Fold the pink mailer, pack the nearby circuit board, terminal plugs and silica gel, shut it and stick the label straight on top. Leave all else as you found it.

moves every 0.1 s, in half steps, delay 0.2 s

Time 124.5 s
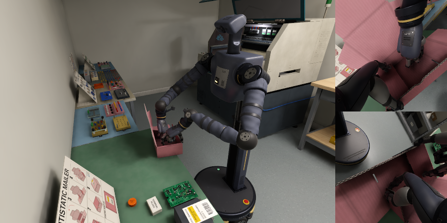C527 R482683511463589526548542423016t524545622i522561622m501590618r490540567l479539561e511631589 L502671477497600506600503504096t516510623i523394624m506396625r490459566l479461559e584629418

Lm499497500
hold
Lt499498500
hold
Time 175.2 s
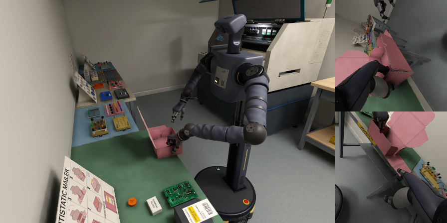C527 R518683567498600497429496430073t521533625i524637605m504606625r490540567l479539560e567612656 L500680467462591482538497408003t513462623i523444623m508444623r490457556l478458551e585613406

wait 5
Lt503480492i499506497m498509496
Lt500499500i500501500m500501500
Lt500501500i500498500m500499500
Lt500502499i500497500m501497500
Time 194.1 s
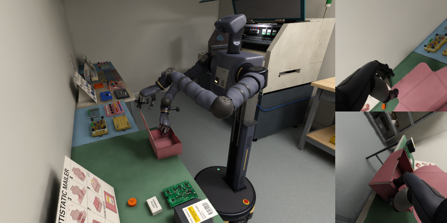C527 R485679513460591489532503405004t512533623i522551623m506551621r490543556l478542551e517627615 L464606470476597495595525521036t515479624i524428625m506427625r490460566l479461560e551587419

L480518492
L490510495500500500500
hold
hold
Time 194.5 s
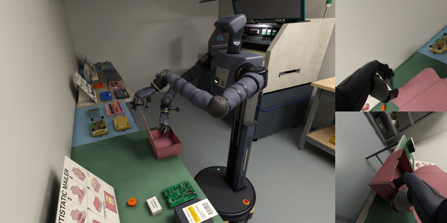C527 R485679513460591489532503405004t512533623i522551623m506551621r490543556l478542551e517627615 L460608469475597494594526523036t515479624i524428625m506427625r490460566l479461560e550588421

hold
L495504497
L492506496
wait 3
L497510499t500495500i500505500m500504500
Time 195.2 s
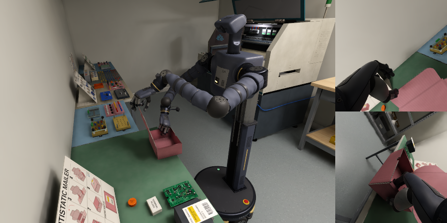C527 R485679513460591489532503405004t512533623i522551623m506551621r490543556l478542551e517627615 L460609469475597494594526523036t515479624i524428625m506427625r490460566l479461560e550588421

L500520500
L504532499m500504500
L506538498t500497500i500505500m500504500
L508540499t500497500m500504500
L506538500t500497500i500505500m500504500
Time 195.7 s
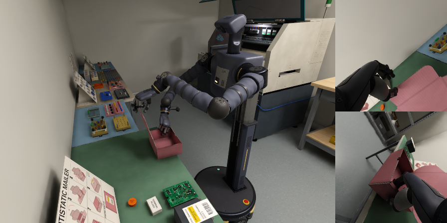C527 R485679513460591489532503405004t512533623i522551623m506551621r490543556l478542551e517627615 L461613470475597494594526523027t515474624i524433625m506432625r490460566l479461560e551591420

L504528499500498500500t500497500i500505500m500504500
L499520498t500496500i500505500m500504500
L497510499i500505500m500505500e501496497
Lt500496500i500505500m500505500
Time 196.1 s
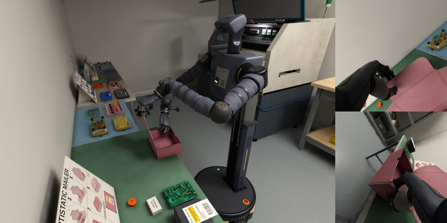C527 R485679513460591489532503405004t512533623i522551623m506551621r490543556l478542551e517627615 L464619470475597494594526523018t515471624i524439625m506437625r490460566l479461560e553595420

L495502497t500496500i500505500m500505500
Lt500496500i500505500m500505500
L497504499t500496500i500506500m500505500
L504502501501500502500t500496500m500505500
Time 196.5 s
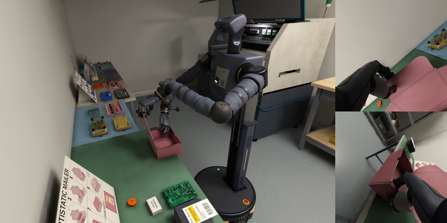C527 R485679513460591489532503405004t512533623i522551623m506551621r490543556l478542551e517627615 L464620470475597494594526523007t515466624i524445626m506443625r490460566l479461560e553594419

L521502506500500506500t500499500i499503499m500501500
L535502510497500511500t501489496i498507497m500503498r500500499l500500499
L542504514496500514500t502478491i497511495m499507495r500500497l500500497
L545506515495500518500t503473487i496514493m499511493l501500497
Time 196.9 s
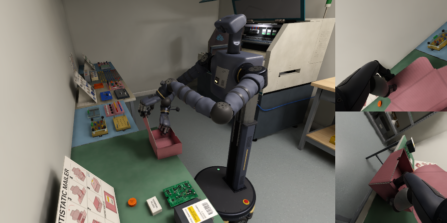C527 R485679513460591489532503405004t512533623i522551623m506551621r490543556l478542551e517627615 L468619471471595493593530523003t515465625i524447626m506447625r490460566l479461560e555595417

L547514514493500523500t503475489r500500497
L544522513493500530500i496515493r500500497l501499497e528530489
L530530509491500532500
L511538503491500532500r500500497
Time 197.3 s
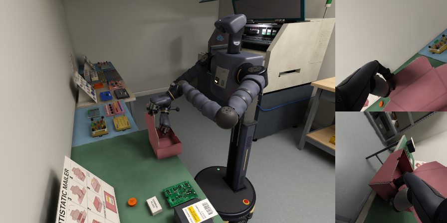C527 R485679513460591489532503405004t512533623i522551623m506551621r490543556l478542551e517627615 L478620475455589489586546522000t515460623i523448625m507448624r490460563l479461557e561601414

L486548496491500532500r500499497l500500498
L467558488491500532500
L455566485490500528500t502478490i494516494r500499497l500500498e516540510
L453564486490500526500e509536514
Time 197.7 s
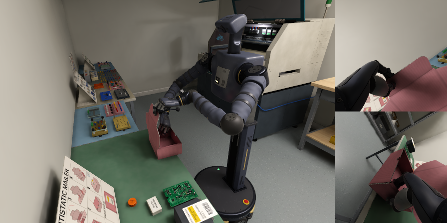C527 R485679513459591489532503405004t512533623i522551623m506552621r490543556l478542551e517627615 L480622475433572484570569519000t516458622i526446626m508447624r490459559l479460553e566609415

L458560486492502526500e506532517
L462560485493502525500t503475488i497515493m498511495r500499499l500499499e502532520
L462560485495500523500e497532524
L462560485493500519500
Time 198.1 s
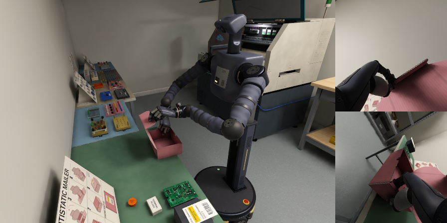C527 R485679513460591489532503405004t512533623i522551623m506552621r490543556l478542551e517627615 L471632473418554480552584513000t515461623i523447626m508447624r490459557l479460552e567616418

L465558488494500514500i496513494r499499499l500499499
L470552491495500510500
L484526497499500498500
L501498502503502484500
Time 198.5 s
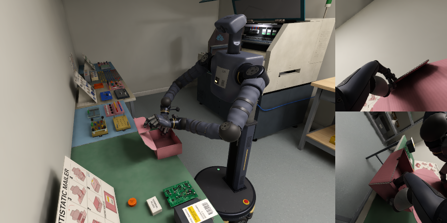C527 R485679513460591489532503405004t512533623i522551623m506552621r490543556l478542551e517627615 L464640470410538478537593510000t516461624i526447626m508446624r490458556l478458551e565622424

L512476505505502475500
L516466505505500471500e503468472
L520464508507500468500e500466475
L521466508507500468500e499466477
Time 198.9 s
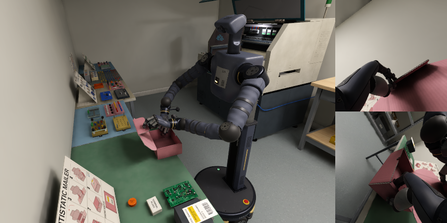C527 R485679513460591489532503405004t512533623i522551623m506551621r490543556l478542551e517627615 L466636471414546479544589512000t516461624i525448626m508447624r490457556l478458550e566618420

L519476507505500475500
L512484505503500482500
L503494501503502489500
L497502499
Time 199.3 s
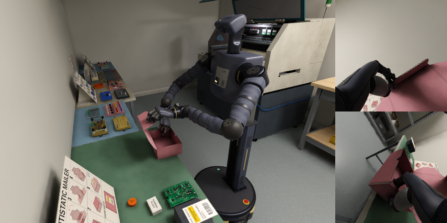C527 R485679513460591489532503405004t512533623i522551623m506551621r490543556l478542551e517627615 L472629473423561481559579515000t516461624i525448625m508448624r490457556l478458550e566613416

Lt503474487i495512495
hold
Rt506529488i498489495m500492497 Lt502480491i497509496m498508496
Rt508538481i497484493m499488494 Lt501493498i500504499m499503499
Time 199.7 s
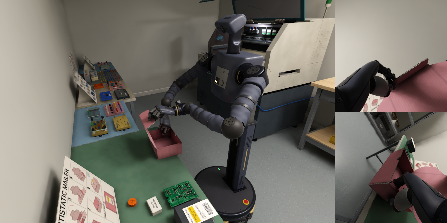C527 R485679513460591489532503405004t512533623i522551623m506551621r490543556l478542551e517627615 L473628473425564482562577516000t516461623i524448626m508448624r490457556l478458550e566612416

Rt508539480i497484492 Lt500501500i502500500m500499500
Rt508539479m498487493 Lt500502500i501498500m500498500
Ri497484491m497488493 L493506498t500503500i501497500m501496500
Lt500504500i500496500m501496500
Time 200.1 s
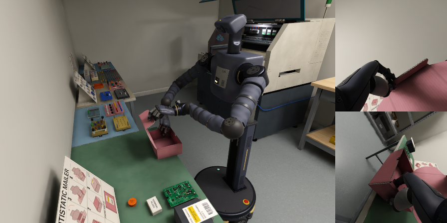C527 R485679513460591489532503405003t513533623i521551623m508551621r490543556l478542551e517627615 L473628473425564482562577516001t516463624i525447626m508447624r490457556l478458550e566612416

R498526501m499487493 Lt500512500i500486499m500487500r500501504l500502504
Lt500519500i498476498m500480501l500501503
Lt500524500i499473498m500475501r500502507l501502506
Ri495485492 Lt500516500i498482500m498482501r500500504l501501502
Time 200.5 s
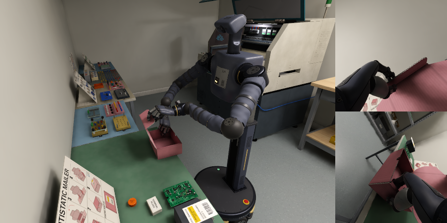C527 R485680513460591489531503405003t513533623i524551623m506551621r490543556l478542551e517627615 L472629473425564482562577516018t516471624i525437625m509438624r490458558l478459552e566612416

Li499493500r500500504l500500502
Li500499501r500500502l500500502
Lr500500502
Lr500500502
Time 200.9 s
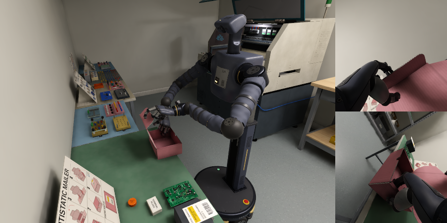C527 R485680513460591489531503405003t512533623i522551623m507551621r490543556l478542551e517627615 L472629473425564482562577515059t515490624i524415625m507416625r490459563l478460556e566612416

Li500501500l501500502
Lr500501501
hold
L497502499499500498500
L502498499
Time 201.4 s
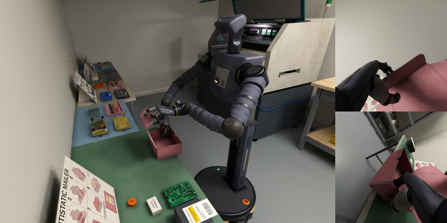C527 R485680513460591489532503405003t512533623i522551623m507551621r490543556l478542551e517627615 L472629473425564482562577516060t515490624i524416625m507416625r490460566l479461559e566612416

L512488505501500496500
L524478509503500491500
L533474510503500491500
L535474510501500489500e498484492
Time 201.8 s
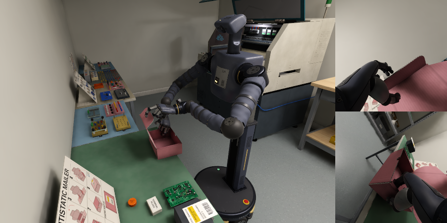C527 R485680513460591489532503405003t512533623i522551623m507551621r490543556l478542551e517627615 L476626475428567483565574516060t515490624i524416625m507416625r490460566l479461559e566611415

R498520501 L535478504502502487500e502478487
R498514501 L534488493503506484500
R492508496 L534508468502514480500
R482502489502498499500 L536524449500522475500
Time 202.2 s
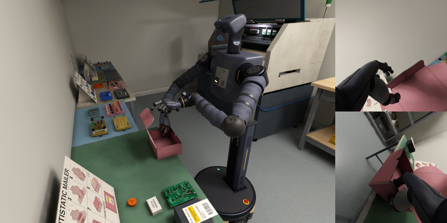C527 R485679513460591490532503405003t512533622i522551623m507552622r490543556l478542551e517627615 L485621476434574485572568516060t515490624i524416625m507416625r490460566l479461559e568607412

R466500479502496499500i497483491 L539532439502526472500
R457500472 L541534438502526472500e595442444
R452500469500496500500 L541534438502526472500
R451502472500494500500 L540534441501526470500
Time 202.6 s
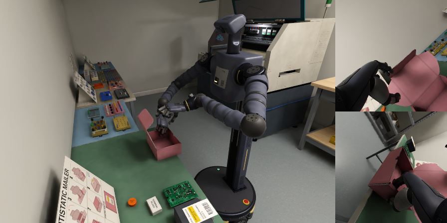C527 R478679509461591490533504406003t512533623i523551623m507552622r490543556l478542551e514626610 L494628464448585496585552502060t515490624i524416625m507416625r490460566l479461559e586597399

R456502474 L536536442501528470500
R464500478500498500500 L530534444500528473500
R474500485500498500500 L515530449498528475500
R485502492 L499528456495530478500
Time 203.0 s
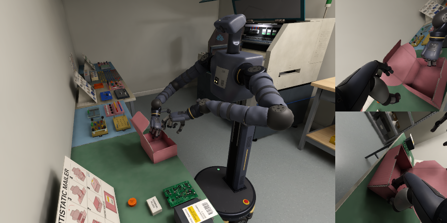C527 R469679503462592488536503407003t512533623i524551623m507552622r490543556l478542551e510625601 L503636451468595505593533483060t515490624i524416625m507416625r490460566l479461559e602586394

R493502498 L487526460494532481500
L483526461492534482500
L481526462492534482500
L485524465492532482500
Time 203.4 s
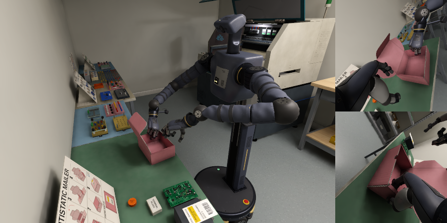C527 R467679502462592488537503407003t512533623i524551623m507552622r490543556l478542551e509625599 L502642442484598506590517460060t515490624i524416625m507416625r490460566l479461559e600580393

L487518473493526485500
L492514482497520490500
L497508490498512494500
hold
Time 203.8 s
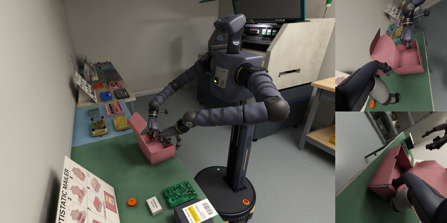C527 R467679502461591488537503407003t512533623i524551623m507552622r490543556l478542551e509625599 L499646435495600504582506443060t515490624i524416625m507416625r490460566l479461559e593580395

hold
hold
hold
L503500501
R503500501t509539479m498485491 L505498503
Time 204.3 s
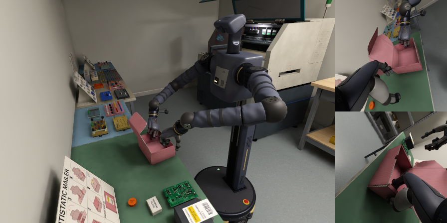C527 R467679502461591488537503407003t512533623i524551623m507552622r490543556l478542551e509625599 L499646435496600503581505441060t515490624i524416625m507416625r490460566l479461559e592580395

hold
hold
R501500502
hold
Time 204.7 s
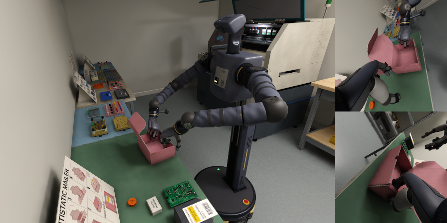C527 R467679502461592488537503407003t512533623i524551623m505552622r490543556l478542551e509625600 L500646435496600503581505441060t515490624i524416625m507416625r490460566l479461559e593580395

Lt499503500i497495500m497495500r501505502l502503502
R500500500 Lt497514501i496497501m497481500r500501507l501500506
Lt496518500i499481497m498481500r499498510l500498509
Lt497518498i501481497m500481498r498497511l498498509
Lt498513497i502481496m500481496r499496511l498497509
